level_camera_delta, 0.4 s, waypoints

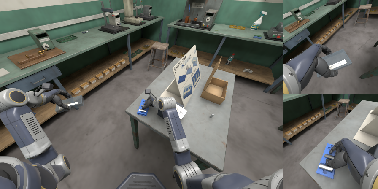R 19 569 435, -59 81 6, 27 13 95, 13, tips 15 28 124, 15 67 125, 6 44 70, -10 40 62, -22 39 56. L -401 452 363, 34 93 15, 39 0 -92, 61, tips 15 -8 125, 24 -84 125, 6 -85 126, -10 -43 55, -22 -42 51. Base. Camera 594, 0 73 69, 100 0 0

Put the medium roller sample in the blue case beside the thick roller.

R501483500500500500499t500500500i500499501m500500503r500500503l500500503 L500500500500500500485t501486499i500507500m500505500r500500500l501500501 B500500500
